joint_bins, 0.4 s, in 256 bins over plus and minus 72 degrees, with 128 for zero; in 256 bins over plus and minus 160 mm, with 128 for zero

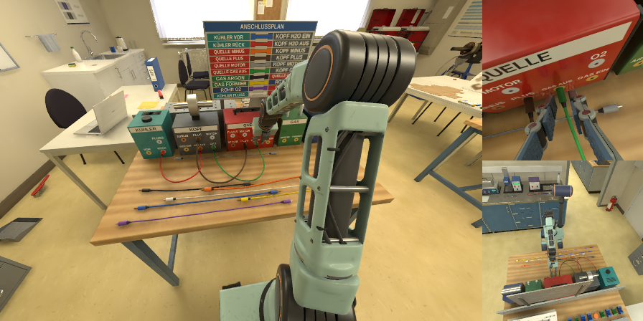R joints 18 25 13 101 -10 22 4, 664 -69 83, 55 -3 -83, -5 -100 0, 24. Torso joints 253. Base. Head -9 41. Camera 3 122 547, 74 -11 -66, -15 -99 0

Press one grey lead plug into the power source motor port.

101 124 102 128 115 134 169 44 128 128 128 128 128 128
